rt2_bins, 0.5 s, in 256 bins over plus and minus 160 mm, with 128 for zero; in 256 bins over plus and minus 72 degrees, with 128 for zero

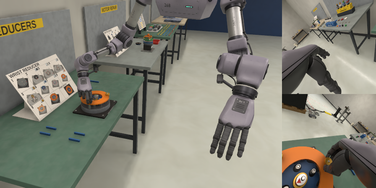R 423 -356 95, -1 0 -100, 60 80 -1, 21, tips 15 30 124, 22 66 125, 5 66 125, -11 40 65, -27 37 59. L 593 424 300, 0 0 -100, -100 0 0, 96, tips 15 12 123, 26 -105 124, 5 -106 125, -16 -106 122, -40 -102 103. Base. Camera 1125 490 692, -73 -50 -46, -57 82 3

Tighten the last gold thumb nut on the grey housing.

0 129 128 128 128 128 25 240 128 128 128 128 126 128 128 128 128 128 128 125 128 128 126 128 128 128 128 128 128 0 128 128 128 128 128 128 128 128 128 128 128 128 128 128 128 128 128 128
